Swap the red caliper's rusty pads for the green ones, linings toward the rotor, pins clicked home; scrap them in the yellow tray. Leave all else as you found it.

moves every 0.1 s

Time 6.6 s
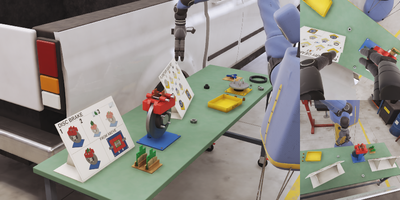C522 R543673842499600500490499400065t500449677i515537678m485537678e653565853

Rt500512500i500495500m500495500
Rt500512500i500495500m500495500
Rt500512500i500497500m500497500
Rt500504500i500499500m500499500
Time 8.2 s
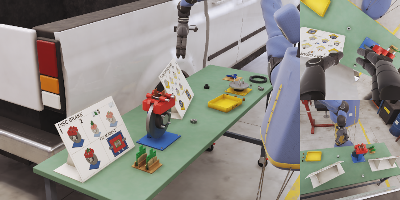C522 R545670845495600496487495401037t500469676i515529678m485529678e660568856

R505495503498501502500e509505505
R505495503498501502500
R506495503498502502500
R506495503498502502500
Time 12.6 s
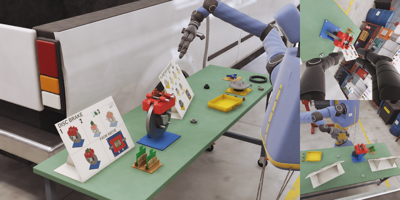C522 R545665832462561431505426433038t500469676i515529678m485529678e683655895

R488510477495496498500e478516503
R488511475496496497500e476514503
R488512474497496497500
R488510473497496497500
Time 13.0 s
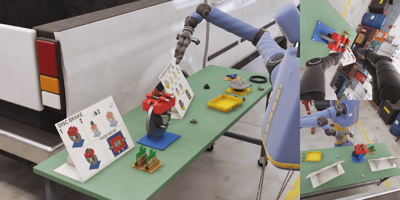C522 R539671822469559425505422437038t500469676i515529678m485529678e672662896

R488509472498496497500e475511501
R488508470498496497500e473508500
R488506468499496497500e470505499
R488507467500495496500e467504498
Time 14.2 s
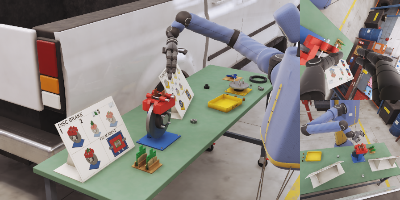C522 R527679784493563423505423436038t500469676i515529678m485529678e632662892

R496501472504496497500e473487491
R497500472504496497500e474486492
R498500473505497497500e476484492
R499501474506497497500e476482491
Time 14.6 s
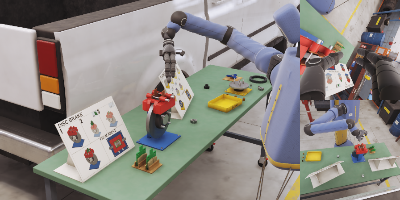C522 R525680773500568427505427432038t500469676i515529678m485529678e620655889

R499501476506497498500e478481490
R499501477506497498500e479479489
R500501479506497498500e481478489
R501500481507497498500e482477489
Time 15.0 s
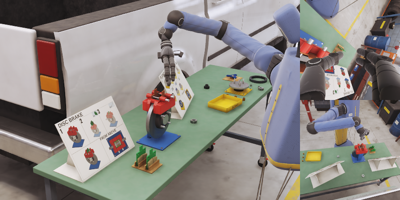C522 R525681765505574432506432427038t500469676i515529678m485529678e610646884

R501500483507498498500e483477488
R501500483507499498500e484476487
R501500485507499498500e486475487
R501500487508499499500e487475487
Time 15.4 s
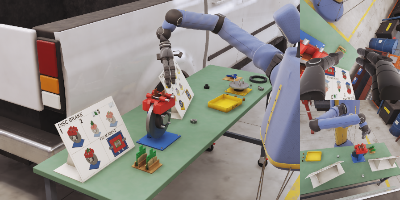C522 R525682759510580441505441420038t500469676i515529678m485529678e603635878

R501500489508499499500e488474486
R502500490508499499500e490473486
R502500491508500499500e491474486
R502499493508500499500e492475486
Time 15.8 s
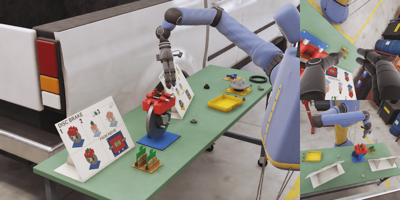C522 R525683755511586450505449414038t500469676i515529678m485529678e598624872

R502499495508500499500e494475486
R501499496508500500500e495474486
R501498497508501500500e496474486
R501498498508501500500e497474485
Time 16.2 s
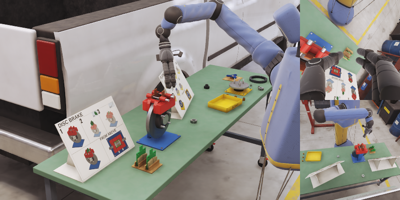C522 R525683754512591459504459409038t500469676i515529678m485529678e595612866

R502498499508501500500e498476485
R501497500508501500500e499476486
R501496501508502500500e500476486
R501496502508502501500e501477486
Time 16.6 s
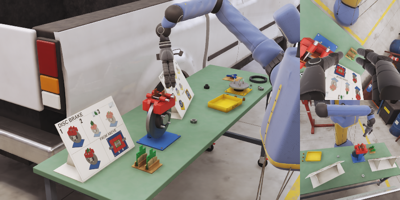C522 R525683756511595471502470405038t500469676i515529678m485529678e595602859

R502497503507502501500e502478486
R501496503507502500500
R501495504507502501500e502480486
R501496505507502501500e504479486
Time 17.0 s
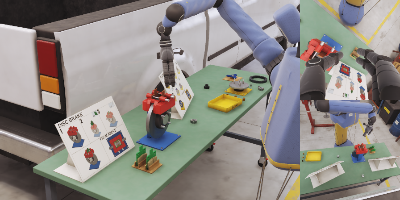C522 R525681758510597480499480402038t500469676i515529678m485529678e596593853

R501495505507502501500e504479487
R501494505506502501500e503482488
R501494506506502501500e504483488
R501495506506502501500e505484488
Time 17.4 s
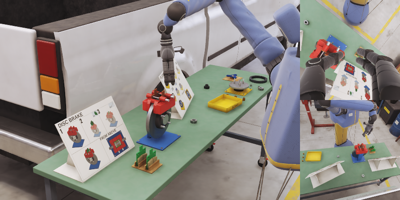C522 R525680761508599488496488401038t500469676i515529678m485529678e598584848

R501494506506503501500e505485489
R501494506505503501500e504486490
R501494505505502501500e504486490
R501495505505502501500e504487490
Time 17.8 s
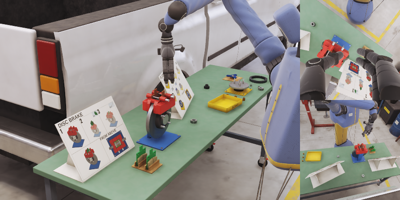C522 R525678764507600495493495400038t500469676i515529678m485529678e600577843

R502494505505502501500e504489491
R502494505504502501500e504490492
R501494505504502501500e504490492
R501495505504502501500e504491493
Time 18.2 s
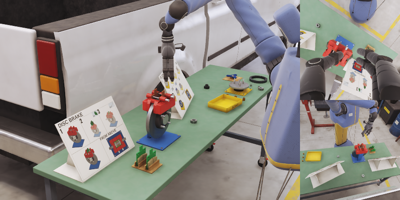C522 R525676767506600500490500401038t500469676i515529678m485529678e602572839

R501495504e503492493
R502495503503501500500e503494494
R502495503503501501500e503495495
R501496503503501501500e502495496
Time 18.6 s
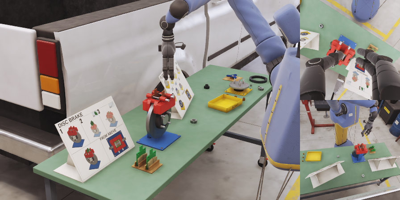C522 R525675769505600504488505401038t500469676i515529678m485529678e604569836

R501496503e502495497
R501497502502501500500
R501497501
R501497500501501501500
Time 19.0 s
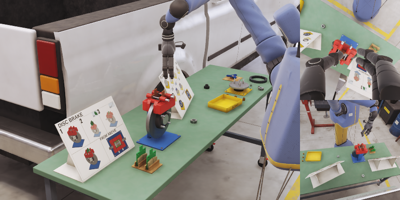C522 R525674771505600506487507401038t500469676i515529678m485529678e605567835

R502497500
hold
hold
hold
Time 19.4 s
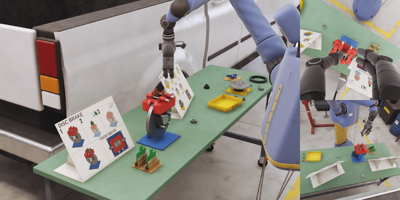C522 R525674771504600506486507401038t500469676i515529678m485529678e605566835

R501514498e493506502
R502531499501501500500e487513505
R503543500e482520509
R503545500e481522511
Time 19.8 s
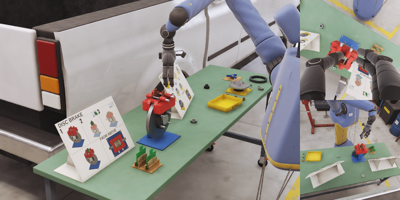C522 R526688771505600507485508401038t500469676i515529678m485529678e601571836

R502539499e483520509
R503531499e486517507
R502517499
R502505499
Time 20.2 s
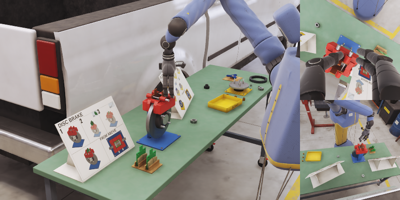C522 R526699771505600507485508401038t500469676i515529678m485529678e595576839

R502499498500500500500
hold
hold
hold
hold
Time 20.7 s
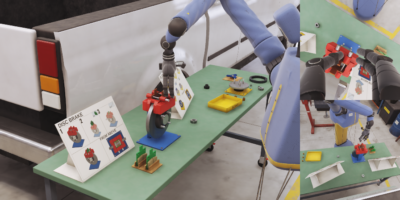C522 R526699771505600507485508401038t500469676i515529678m485529678e595577839

R500511499t500504500i500495500m500495500
R499522498499500500500
R499525498t500504500i500495500m500495500e486523510
R500520498t500504500i500495500m500495500e487526513
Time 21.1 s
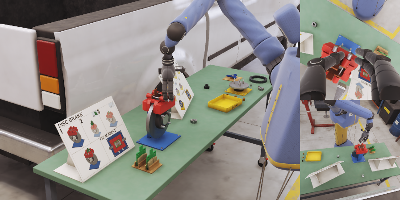C522 R525707771505600506485507401029t500473676i515525678m485525678e591582840

R501510499t500504500i500495500m500495500e491520511
Rt500504500i500495500m500495500
R502498498t500504500i500495500m500495500
Rt500504500i500495500m500495500
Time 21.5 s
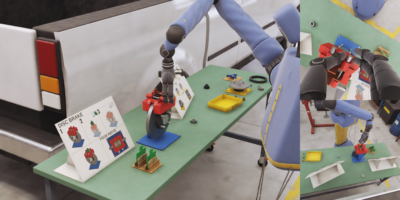C522 R525709771505600506485507401019t500478676i515519678m485519678e589586843

Rt500504500i500495500m500495500
Rt500504500i500495500m500495500
Rt500504500i500495500m500495500
Rt500504500i500495500m500495500
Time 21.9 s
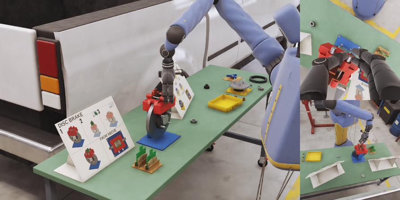C522 R525710771505600506485507401010t500482676i515514678m485514678e589586843

Rt500499500i500495500m500500499
R501499499i500495500
Rt500510496i500494497m500491496
Rt500521491i500488493m500483493
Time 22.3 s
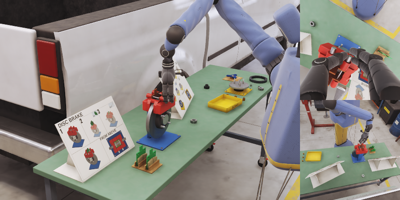C522 R525710771505600506485507401005t500483676i515507678m485514678e589586843

Rt500523489i500486492m500480492
Rm500479491
Rt500522489i500492496m500476489
Rm500475489
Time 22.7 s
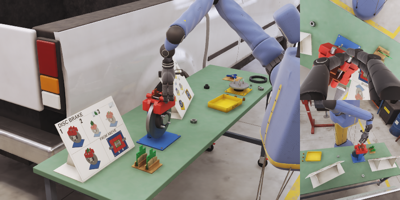C522 R525710771505600506485507401000t500487675i515499672m485514678e589586843

hold
R503498498
R506498497m500474488
R509499495
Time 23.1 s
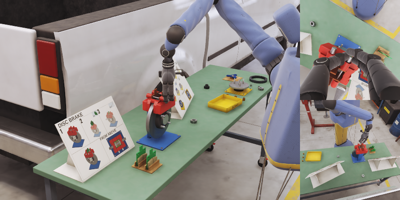C522 R526710771505600506485507401000t500487675i515498672m485514678e589586843

R512499493
R516498489
R521498487
R523498485
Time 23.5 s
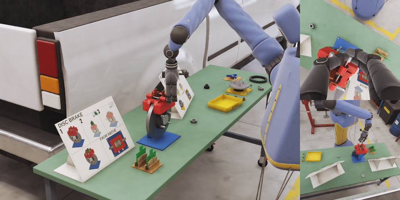C522 R530709768504600507485507401000t500487675i515498672m485514678e590586843

R524498485e502498500
R525498484e502497499
R526499483e501498499
R525501484
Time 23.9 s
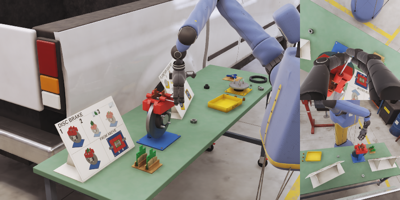C522 R539709762504600507485507401000t500488675i515498672m485514679e591584842

R520502487
R510501493m500472487
hold
R501499499
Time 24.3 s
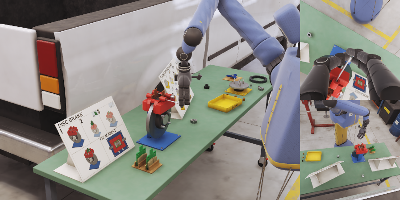C522 R545710759504600507485507401000t500488675i515498672m485514679e590584842

hold
hold
hold
R500500499t500510496i500496498m500485494
R500501498t500499500i500499500m500499500
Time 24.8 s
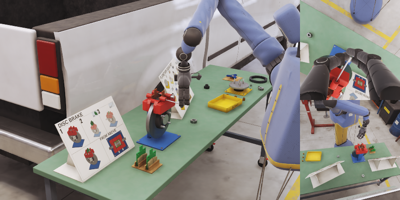C522 R544711759505600506485507401000t500487675i515498673m485515679e590584842

Rt500499500i500502500m500501500
R501498498t500498500i500503500m500503500
R501487498t500497499i500504500m500504499
R499476501t500493500i500513502m500506499
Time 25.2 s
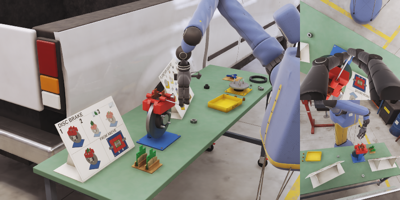C522 R544709758505600506485507401002t500485675i515501673m485517679e591584842

R493476515499500501500t500493501i500516504e522496514
R486483530498500502500t500496502i500515504m500503500e526505525
R482491540497500502500t500498501i500510503m500500499e526514532
R480496542497500502500m500499500e522517531
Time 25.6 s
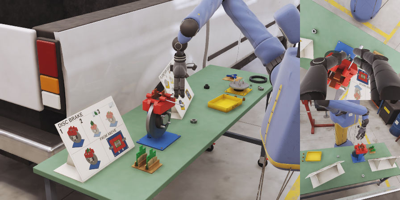C522 R539702769503600503485503401019t500478676i515518677m485522678e601585850

R482504536498500502500i500503501e516518526
R487510527499500502500e510517520
R494516514e503515514
R499518504500500501500e497512507
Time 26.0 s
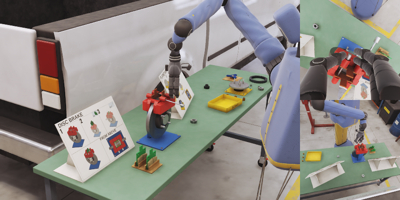C522 R533707782501600499485500401020t500478676i515520678m485521678e605591859

R501512498e496508503
R501503498
hold
hold
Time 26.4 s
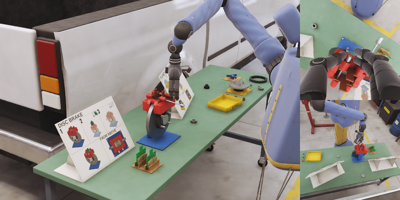C522 R533709782500600499485500401020t500478676i515520678m485521678e604593859

R501499499t500503500i500497500m500495499
R501500499t500504500i500496500m500494499
Rt500504500i500496500
R501499498t500504500i500496500m500495500
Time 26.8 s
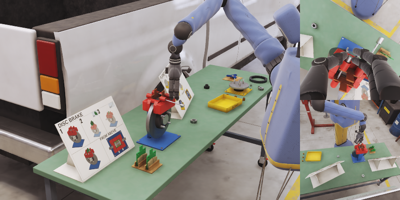C522 R533710782500600499485500401012t500482676i515517678m485516678e604593859

Rt500504500i500496500
Rt500504500i500496500m500496500
Rt500499500i500496500m500501500
Ri500496500
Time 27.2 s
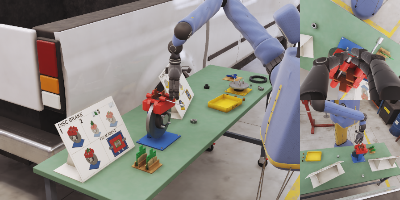C522 R533710782500600500485500401008t500483677i515512678m485515678e604593859

Ri500496501
Ri500495500
Rt500506498i500497498m500495498
Rt500516493i500490494m500487495
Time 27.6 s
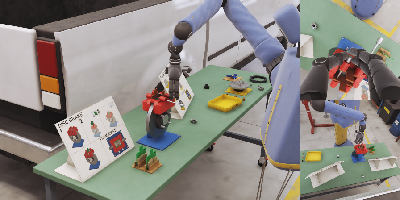C522 R533710782500600499485500401004t500484676i515507677m485514678e604593859

Rt500499500i500499500m500499500
Rt500507497i500495499m500493497
Rt500517492i500490496m500485493
R501499499t500525487i500483491m500479490
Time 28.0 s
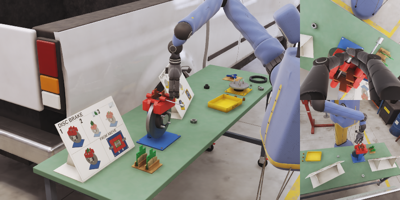C522 R533710782500600500485500401000t500486675i515499674m485514677e604593859

R502499499t500523488i500487493m500480491
R503498498m500479491
R505498497t500522489
R508498495
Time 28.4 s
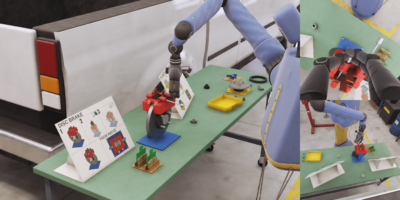C522 R533710782500600500485500401000t500487675i515497673m485514677e605593859

R512498493
R517498489
R520498487
R522498486
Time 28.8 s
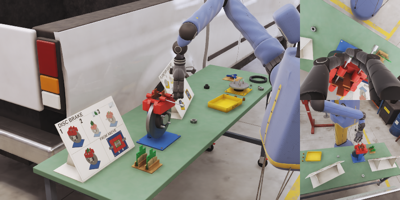C522 R539709779500600500485500401000t500487675i515497673m485514678e605593860

R523499485e503498500
R525499483
R526499483
R524500484m500478490
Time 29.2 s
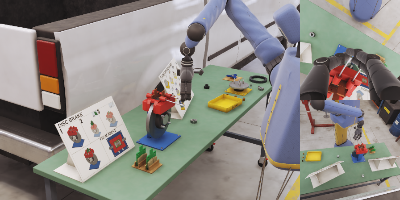C522 R549710772500600500485500401000t500488674i515497673m485514678e606591859

R519501488
R510501493
hold
hold
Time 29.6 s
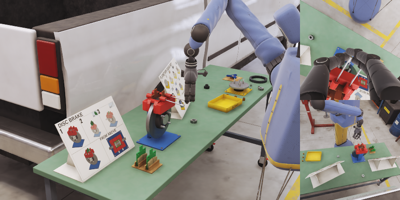C522 R552710770500600500485500401000t500488674i515497673m485514678e606591859

Rt500521490i500490495m500476489
Rt500516493i500492496m500482492
R501500498t500505498i500497499m500494498
Rt500499500i500501500m500501500
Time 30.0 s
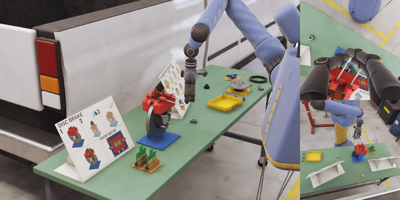C522 R552711770500600500485500401000t500487675i515498674m485515678e606591859

R500501498t500498500i500502500m500502500
R500498498t500497500i500503500m500503500
R499484498t500496500i500504500m500504500e508493500
R496469500500498501500t500489501i500521503m500510500e516489501
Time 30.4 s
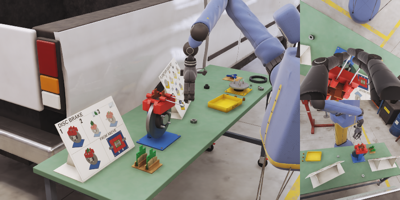C522 R551709770501600499485500401003t500484675i515501674m485518678e607590858

R481463506497493501500t500491501i500522503m500508500e517494505
R464467512495488501500t500493501i500519503m500505500e512502508
R454476517494486501500i500510502e503506506
R452486517495486500500t500498500e495507503
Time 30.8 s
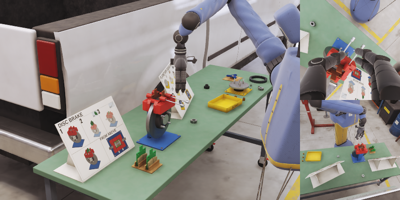C522 R536695776500600492502492400028t500474676i515524678m485525678e611588860

R453493516495488501500e490507499
R457498514496489501500t500499500i500501500e487507497
R463499512497491501500i500501500e486506496
R469500510498493501500e487505496
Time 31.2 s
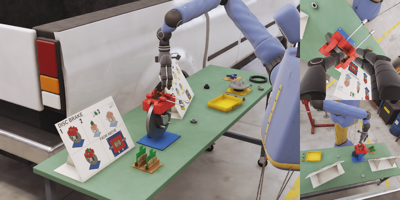C522 R518694782502599486517486403030t500473676i515525678m485525678e606590858

R482499506499496502500e493503499
hold
hold
R502499498
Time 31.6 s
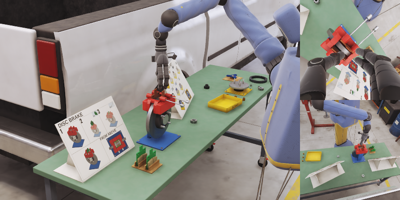C522 R515694783501599485520485403030t500473676i515525678m485525678e604590858

R501499498500500500500
hold
hold
hold
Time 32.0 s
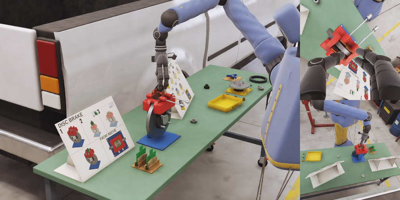C522 R515694783501599485520485403030t500473676i515525678m485525678e604590858

R501508499t500504500i500496500m500495500
R501518498501500500500i500495500m500494500e491517507
R501522498t500504500e489525510
R501518499t500504500i500495500m500494500e492522509
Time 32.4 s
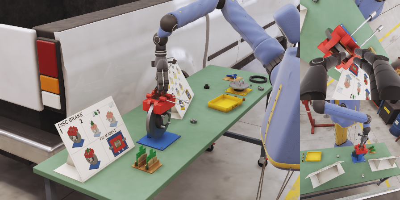C522 R515702783501599486520486403021t500477676i515521678m485520678e601596860

R501510499t500504500i500495500m500494500
Rt500504500i500495500m500494500
Rt500504500i500495500m500494500
Rt500504500i500495500m500494500
